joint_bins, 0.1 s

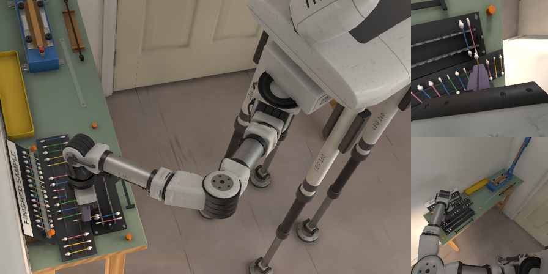R joints -29 102 97 94 93 96 138, 786 -90 853, 13 32 -94, 33 88 34, 1. Torso joints 549. Camera 1195 551 2441, -44 -34 -83, -77 62 15

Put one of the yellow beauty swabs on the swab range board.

123 129 127 141 127 128 120 0 128
